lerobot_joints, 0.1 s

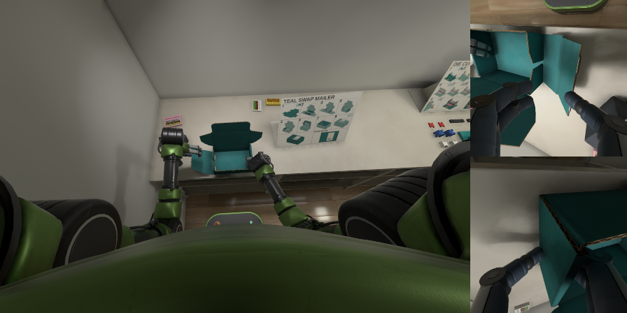R joints -20 -10 87 -33 -63 -55, 458 -116 34, 40 32 -86, -16 95 28, 6, tips 0 -14 145, 12 10 146, -12 10 145. L joints -1 -5 104 -15 -92 -88, 462 182 149, 12 -42 -90, 4 91 -42, 40, tips 0 30 145, 12 -28 146, -12 -27 147. Torso joints 797. Base. Camera 90 -3 978, 39 -2 -92, -6 -100 0
{"right_j1.pos": -20.0, "right_j2.pos": -10.2, "right_j3.pos": 86.5, "right_j4.pos": -32.8, "right_j5.pos": -63.2, "right_j6.pos": -54.6, "right_grip.pos": 5, "right_thumb_x.pos": 0.0, "right_thumb_y.pos": -13.6, "right_thumb_z.pos": 144.7, "right_index_x.pos": 11.5, "right_index_y.pos": 10.2, "right_index_z.pos": 145.6, "right_middle_x.pos": -11.5, "right_middle_y.pos": 9.6, "right_middle_z.pos": 145.1, "left_j1.pos": -1.4, "left_j2.pos": -4.8, "left_j3.pos": 104.0, "left_j4.pos": -15.1, "left_j5.pos": -92.2, "left_j6.pos": -88.4, "left_grip.pos": 32, "left_thumb_x.pos": 0.0, "left_thumb_y.pos": 29.9, "left_thumb_z.pos": 145.4, "left_index_x.pos": 11.5, "left_index_y.pos": -27.8, "left_index_z.pos": 146.2, "left_middle_x.pos": -11.5, "left_middle_y.pos": -27.5, "left_middle_z.pos": 146.7, "t1.pos": 797.0, "forward.pos": 0.0, "left.pos": 0.0, "turn_left.pos": 0.0}

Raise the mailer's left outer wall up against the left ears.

{"right_j1.pos": -19.9, "right_j2.pos": -10.2, "right_j3.pos": 86.4, "right_j4.pos": -32.7, "right_j5.pos": -63.1, "right_j6.pos": -54.6, "right_grip.pos": 0, "right_thumb_x.pos": 0.0, "right_thumb_y.pos": -8.5, "right_thumb_z.pos": 143.0, "right_index_x.pos": 11.5, "right_index_y.pos": 6.3, "right_index_z.pos": 143.9, "right_middle_x.pos": -11.5, "right_middle_y.pos": 2.4, "right_middle_z.pos": 142.1, "left_j1.pos": 10.4, "left_j2.pos": -3.7, "left_j3.pos": 100.1, "left_j4.pos": -2.0, "left_j5.pos": -88.2, "left_j6.pos": -99.4, "left_grip.pos": 32, "left_thumb_x.pos": 0.0, "left_thumb_y.pos": 30.1, "left_thumb_z.pos": 145.4, "left_index_x.pos": 11.5, "left_index_y.pos": -28.3, "left_index_z.pos": 146.1, "left_middle_x.pos": -11.5, "left_middle_y.pos": -28.2, "left_middle_z.pos": 146.7, "t1.pos": 796.9, "forward.pos": 0.0, "left.pos": 0.0, "turn_left.pos": 0.0}
